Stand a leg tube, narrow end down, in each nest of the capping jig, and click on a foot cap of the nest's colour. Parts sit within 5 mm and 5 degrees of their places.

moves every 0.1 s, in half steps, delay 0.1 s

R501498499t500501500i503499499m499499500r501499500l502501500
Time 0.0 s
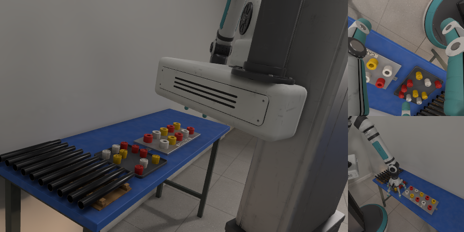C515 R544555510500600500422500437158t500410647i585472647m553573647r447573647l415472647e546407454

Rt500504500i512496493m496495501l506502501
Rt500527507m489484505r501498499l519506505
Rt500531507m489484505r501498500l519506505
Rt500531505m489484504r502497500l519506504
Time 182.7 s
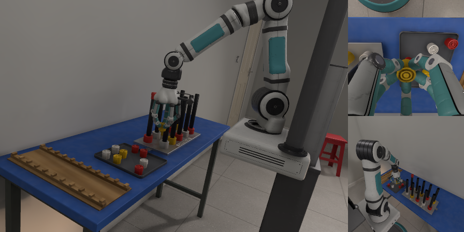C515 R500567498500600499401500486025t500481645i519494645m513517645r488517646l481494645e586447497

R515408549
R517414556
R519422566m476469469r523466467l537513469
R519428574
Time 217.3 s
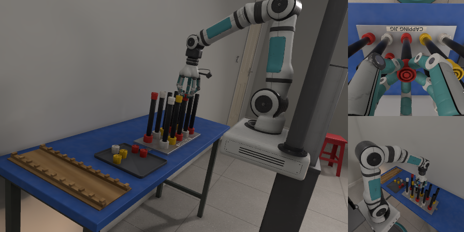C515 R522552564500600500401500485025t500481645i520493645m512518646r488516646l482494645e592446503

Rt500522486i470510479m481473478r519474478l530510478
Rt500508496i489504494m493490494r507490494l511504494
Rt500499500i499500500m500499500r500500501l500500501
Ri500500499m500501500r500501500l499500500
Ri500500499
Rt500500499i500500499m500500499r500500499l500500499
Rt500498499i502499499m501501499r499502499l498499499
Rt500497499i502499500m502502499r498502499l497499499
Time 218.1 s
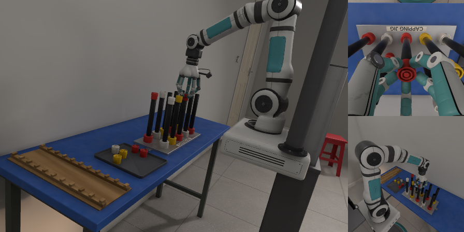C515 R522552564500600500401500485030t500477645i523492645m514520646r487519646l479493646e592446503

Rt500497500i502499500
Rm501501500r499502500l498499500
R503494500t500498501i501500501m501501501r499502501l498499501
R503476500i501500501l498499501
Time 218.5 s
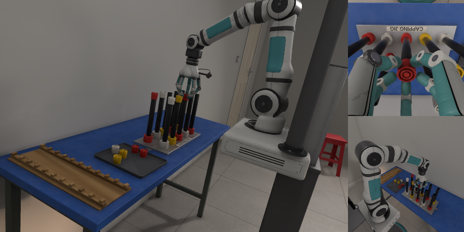C515 R523552564500600500401500485035t500475645i524491645m515521645r485521645l477492645e592446503

R498456496t500498501i501500501r499501501
R483454474500496500500i501500501l498500501
R465464449500492500500l499500501
R450472430500490500500m501500500
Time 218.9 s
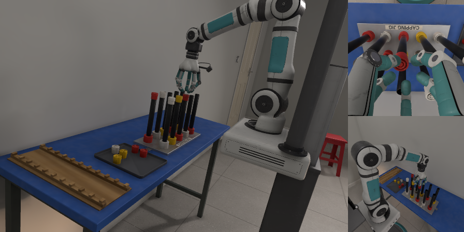C515 R518543558500600501402500482038t500473646i526491647m515522646r484522646l474492646e595446500

R445482421499490499500
R443492417500490500500
R443498417499488501500
R443504417499488501500
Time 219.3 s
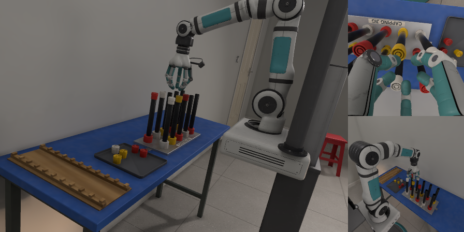C515 R507540542500600501403501476038t500473646i526491647m516522646r484522646l474492647e594446499

R442510418499490501500
R443516419499490501500
R443520419497488500500
R445526421497488500500
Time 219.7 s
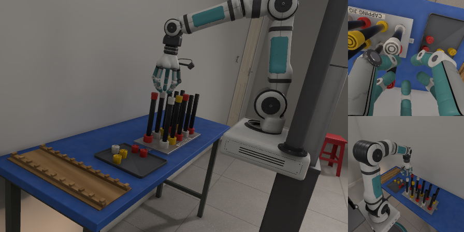C515 R492544521501600501406501466038t500473646i526491647m516522646r484522646l474492647e585447499

R445530421499488501500
R446534422499488501500
R449538425499490501500
R449544428499490501500
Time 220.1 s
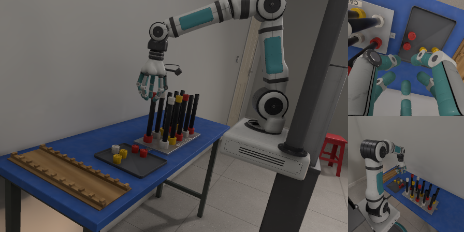C515 R480552503501600501409501458038t500473646i526491647m516522646r484522646l474492647e573450498

R452550430499488501500
R454558434499488501500
R457564437499488501500
R463572442499490501500
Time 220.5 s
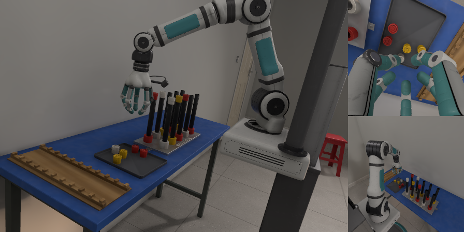C515 R469565488501600500413501450038t500473646i526491647m516522646r484522646l474492647e559456494

R468578452499490501500
R474586463499488501500
R482588473499488501500
R491576483
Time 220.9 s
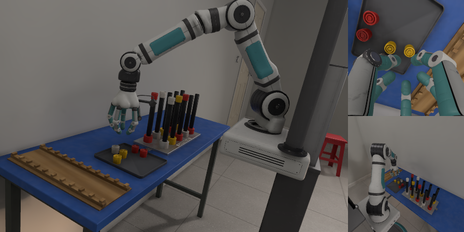C515 R463582480501600500417501444038t500473646i526491647m516522646r484522646l474492647e549462490

R498556493500498503500
R501530499
hold
hold
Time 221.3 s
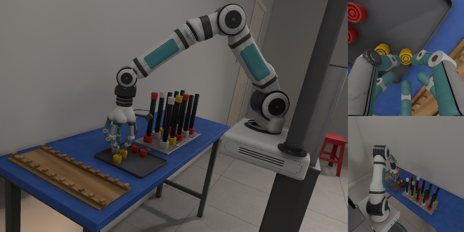C515 R461592478500600500418500442038t500473646i526491647m516522646r484522646l474492647e542468488

hold
R503520503
R502544504499500499500
R502554504
R501548501
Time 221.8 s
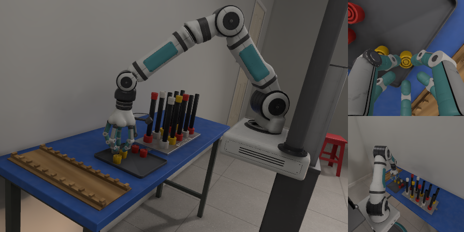C515 R461599478501600500418501442038t500473646i526491647m516522646r484522646l474492647e538471488

R503536500
R503522500
R503510500
hold
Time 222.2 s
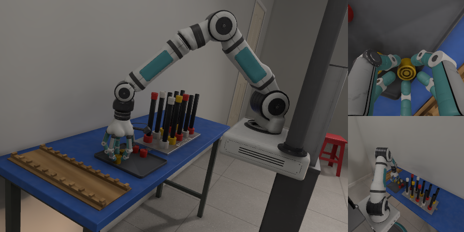C515 R461606478501600500418501442038t500473646i526491647m516522646r484522646l474492647e535474488

hold
hold
Rt500503500i496502499m498498500r502497500l504501499
Rt500504500i495502499m497497500r503496500l505502499
Rt500504500i495502500l505501500
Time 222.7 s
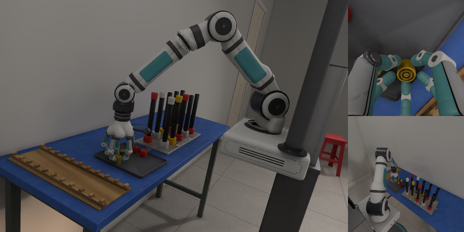C515 R461607478501600500418500442034t500475646i523492646m515521646r486520647l477493646e535474488

Rt500504500i496501500m498497500r503496500l504501500
Rt500504500i501500500m498496500r503496500l504501500
Rt500504500i501500500m498496500r500500499l499500500
Rt500505497i490503495m495494496r505492495l508503496
Rt500516491i475508486m486481486r515479485l523508486
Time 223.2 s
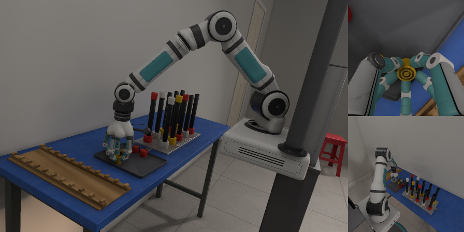C515 R461606478501600500418500442029t500478647i523493647m514518647r487518647l479493647e535474488

Rt500525483i465511474m479472474r522470474l534511474
Rt500526482i464512473m479471473r523470472l536511472
R503482503t500526482i464511472m479471473r522470472l535512472
R502458504t500526482i463511472m479470473r522469471
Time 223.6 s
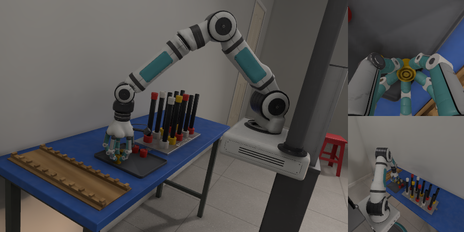C515 R461607478501600500418500442025t500480645i520494646m512517645r488516646l481494645e535474488

R505430510t500527482i463511471m478470472r523469470l536512471
R509408517i462511470m478469471l536512470
R514400526t500527481i462511469m478469470r523468469l537512469
R519402536500500500500t500528480i461511468m477468469r524467468
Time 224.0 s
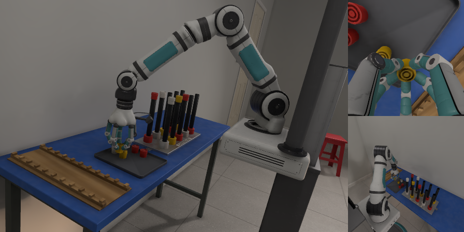C515 R462593480500600500418500442025t500480645i520494646m512517645r488516646l481494645e542467490

R521406546
R524410551
R527416559
R530422565
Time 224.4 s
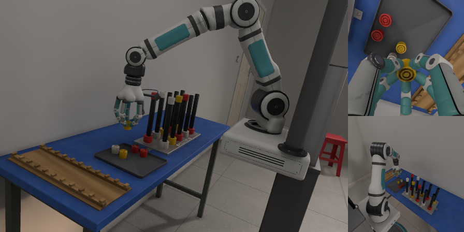C515 R466572490500600500418500442025t500480645i520494646m512517645r488516646l481494645e555458494

R532428569
R534432573
R535436577
R538442580
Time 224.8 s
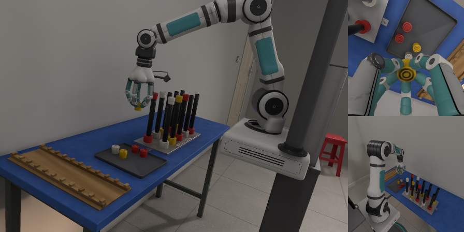C515 R473556505500600499418500442025t500480645i520494646m512517645r488516646l481494645e566452499

R538446583
R538450586
R539456589
R540460590
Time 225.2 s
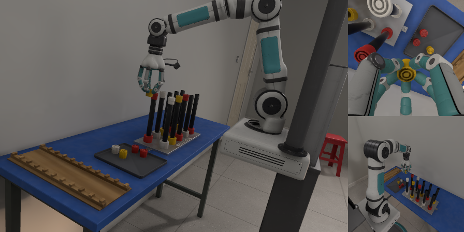C515 R481544523500600499418500442025t500480645i520494646m512517645r488516646l481494645e575449502

R542466591
R543470593
R543478593i461510468r524468468l537513469
R545484594
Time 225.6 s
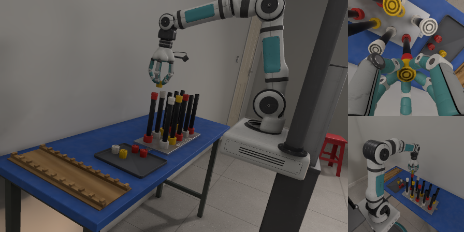C515 R491536546500600499419500442025t500480645i520494646m512517645r488516646l481494645e581448505

R543494595
R543506595
R538516583
R529524561
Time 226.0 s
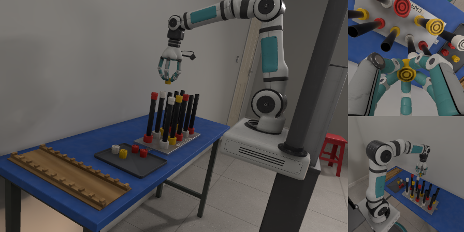C515 R500536567500600499418500442025t500480645i520494646m512517645r488516646l481494645e580449511

R519520536
R509510514
hold
hold
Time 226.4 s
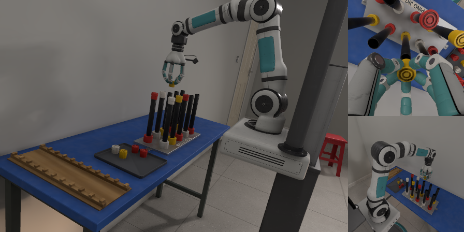C515 R503540574500600499419500442025t500480645i520494646m512517645r488516646l481494645e579450512

hold
hold
R501514501
R500530503
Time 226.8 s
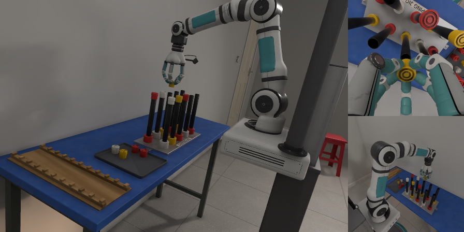C515 R503540574500600500418500442025t500480645i520494646m512517645r488516646l481494645e579450513

R500532503
R501526501
R503520500
R503516500501500501500
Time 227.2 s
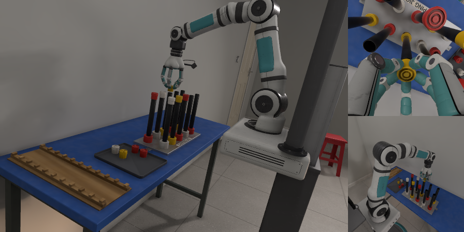C515 R502547574500600500418500442025t500480645i520494646m512517645r488516646l481494645e577451514

R503520500
R503528500
R501532499
R503530500i460509468l537512469
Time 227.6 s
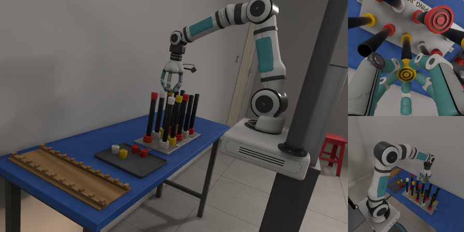C515 R502552574500600500418500442024t500480645i520494645m512517645r488516645l481494645e576451515

R504530498i461512468l538511468
R503528500
R501514501
R501500501
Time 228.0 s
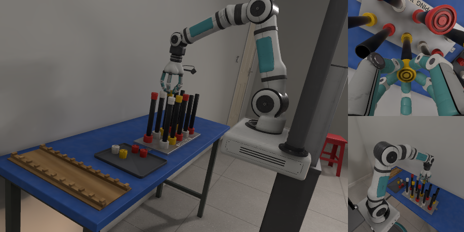C515 R503552574499600501419500442024t500480645i520495645m512517645r488516645l481494645e576451515

R501498501
R503498500
hold
hold
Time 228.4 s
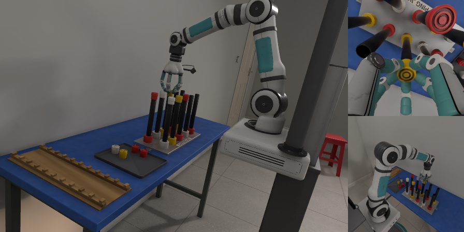C515 R503552574500600500418500442025t500480645i520495645m512517645r488516646l481494645e576451515

Rt500522487i469509478m482474479r519474478l530510478
Rt500508496i488503494m493490494r507490494l511504494
Rt500499500i499500500m500500501r500500501l500500501
Ri501500500m500501500r500501500l499500500
Rt500500499
Rt500500499i500500499m500500499r500500499l500500499
Rt500498499i501500499m501501499r499501499l499499499
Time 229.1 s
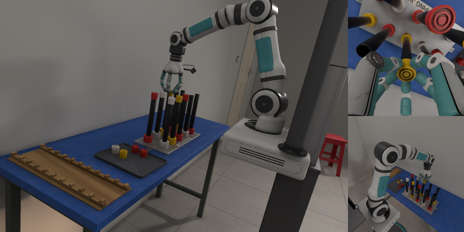C515 R503552574500600500418500442030t500477645i523494645m513520646r486519646l479493646e576451515

Ri502499499l498499499
Rm501501499r499502499
Ri501500500m501501500r500501500l499500500
R503494500t500499501i501499501m501501501r499502501l498499501
R503476500t500498501i501499501m502501501r498502501l497499501
R500456494t500498502i501499501
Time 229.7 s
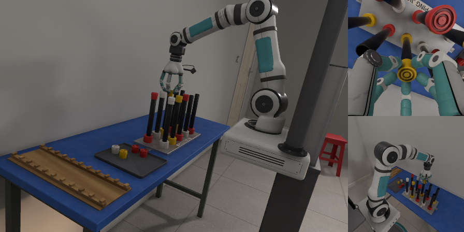C515 R503551574500600500418500442034t500475645i525493645m514521645r485520646l477492646e577451514

R487456470t500498501i501499501m501501501
R474468439m501501501l499500501
R463476418500502500500r500501500
R460480410
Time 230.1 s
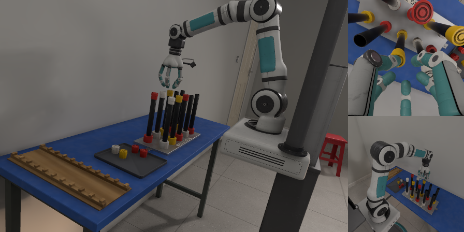C515 R498543565500600501418500442038t500473646i526492646m516522647r484522646l474491646e579449509

R460486407
R461492406
R461498406497502500500
R460506407
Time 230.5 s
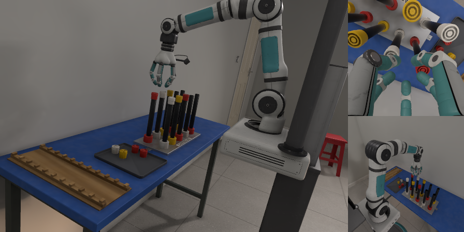C515 R489540544500600501418501443038t500473646i526492647m516522647r484522646l474492647e578449505

R458514409499502501500
R461522409
R461530411
R463538416
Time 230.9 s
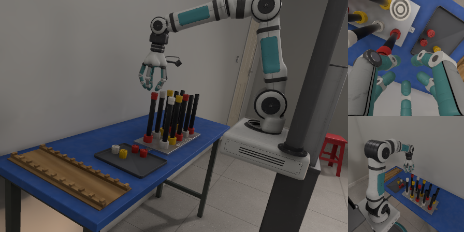C515 R479545523500600501417500444038t500473646i526492647m516522647r484522646l474492647e572450502

R465548420500502500500
R469556424
R471566431499502501500
R474574439
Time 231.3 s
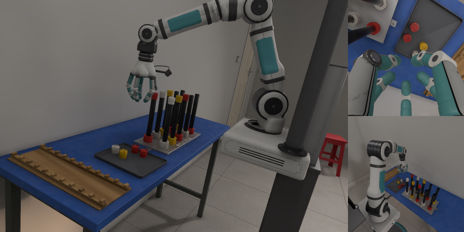C515 R471556505501600501416501445038t500473646i526492647m516522647r484522646l474492647e563454498

R479582449
R484588458
R488594468499502501500
R493594478
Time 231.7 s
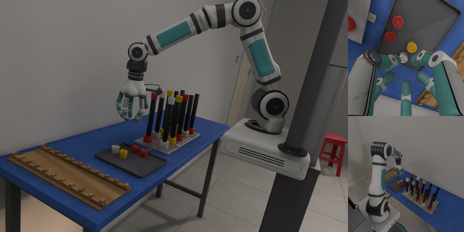C515 R466576494501600501416501446038t500473646i526492647m516522647r484522646l474492647e551460495

R498578487
R501558496
R503530500
hold
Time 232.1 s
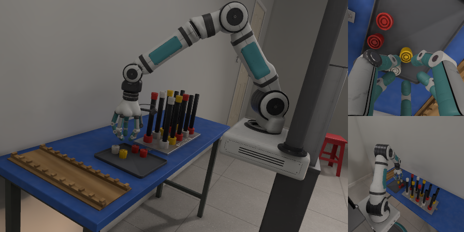C515 R465592492501600500416501446038t500473646i526492647m516522647r484522646l474492647e544465494

R501496501
hold
R501502501
R500520503
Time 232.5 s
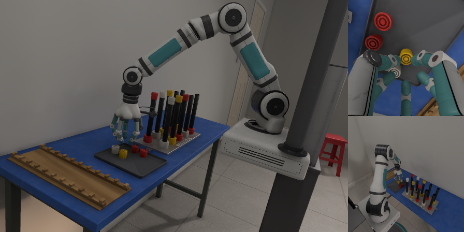C515 R465592492500600500416500446038t500473646i526492647m516522647r484522646l474492647e544465494

R499540501
R499550501
R501548501499500501500
R504538501
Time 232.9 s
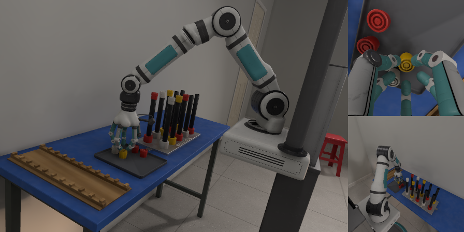C515 R464602492500600500416500446038t500473646i526492647m516522647r484522646l474492647e540469494

R504524501
R501510501
hold
R503498500
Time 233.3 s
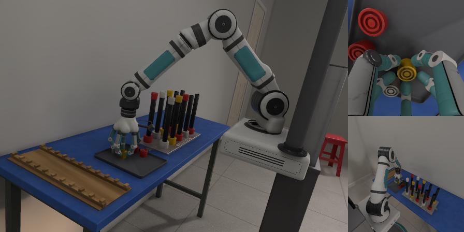C515 R464607492500600500416500446038t500473646i526492647m516522647r484522646l474492647e537472494

hold
Rt500501500i498500500m499498500r500499500l502501500
Rt500504500i495501500m497496500r502496500l505502500
Rm497496500l505502500
Rt500504500i495502500m497496500r503497500l506502500
Rt500504500i495502500m497496500r503497500l506502500
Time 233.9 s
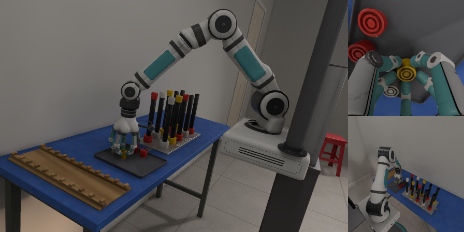C515 R464607492500600500416500446032t500476646i522492647m514519647r485520646l477493647e537472494

Rt500504500i500500499m499499499r503496500l501500499
Rt500501499i497501498m498497498r501499499l504501498
Rt500512493i481506489m488484489r510486490l520506488
Rt500523486i467511477m479472477r519474478l534511476
Rt500526483i464512472m478469472r521471473l537512471
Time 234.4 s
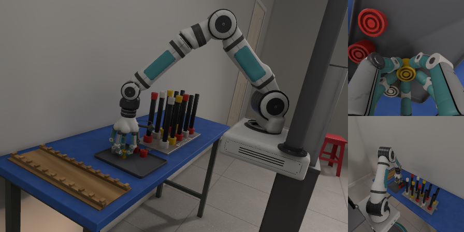C515 R464607492500600500416500446027t500479646i521493646m513518647r487518646l480494647e537472494

R501492501i465512473r521472475
R501470501t500524484l536511472
R503444503
R505420507m479469473
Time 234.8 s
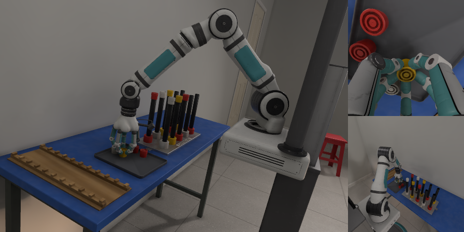C515 R464602492500600500416500446025t500480645i519493646m512517646r488517645l481494646e540469495

R508404512
R511398518
R512398522t500526482i462513469m477467468r522470471l538512468
R516402530t500527481i461514467m476465466r523468469l540513466
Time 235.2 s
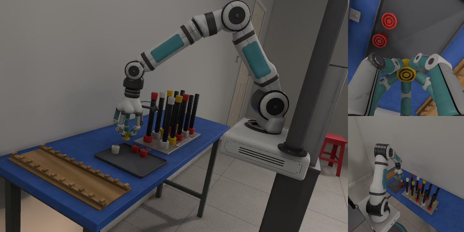C515 R466582495499600500416499446025t500480645i519493646m512517646r488517645l481494646e552460496

R519404536
R523410543
R527414551
R530420559
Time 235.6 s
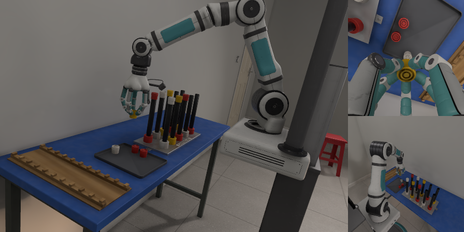C515 R470561504499600499416499446025t500481645i519493646m512517646r488517645l481494646e564453499

R532426563
R536432570501502499500
R539440576
R541448580
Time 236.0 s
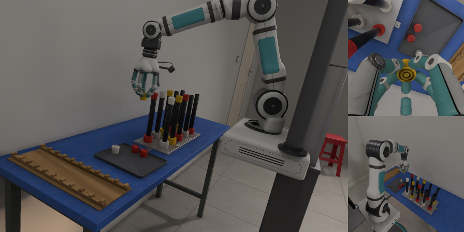C515 R477545518500600500415500447025t500481645i519493646m512517646r488517645l481494646e574450501

R541454583
R544462585
R544468588
R546474590
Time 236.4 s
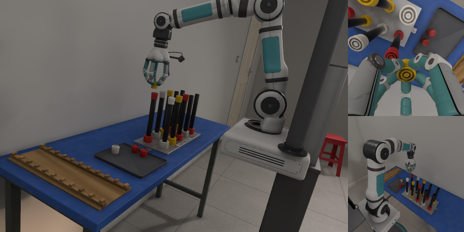C515 R486536537500600500415499447025t500481645i519493646m512517646r488517645l481494646e580448504

R547480591
R547486591
R547492591
R547496591
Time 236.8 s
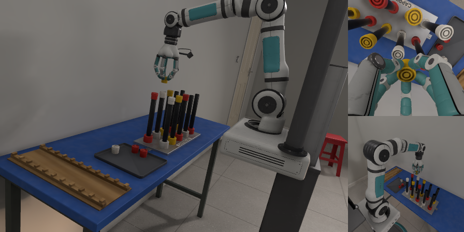C515 R496532557500600499415499447025t500481645i519493646m512517646r488517645l481494646e582448507

R546498592
R546504592
R547508591
R547510591
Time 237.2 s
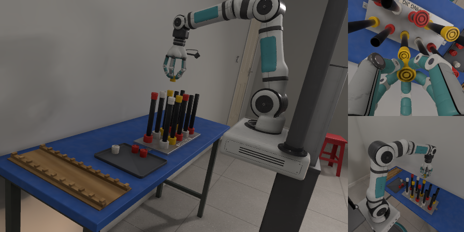C515 R506533578500600499415499447025t500481645i519493646m512517646r488517645l481494646e581450513

R547514591m477464466
R546518590
R544520585
R538518572
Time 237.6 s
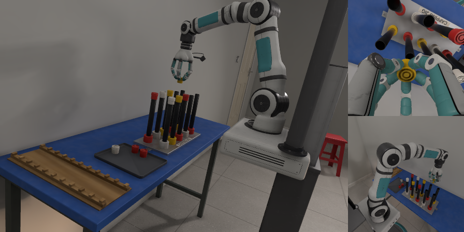C515 R516537598500600499415499447025t500480645i519493646m512517646r488517645l481494646e579452523

R528512552
R515506525
R506500505
R501498499
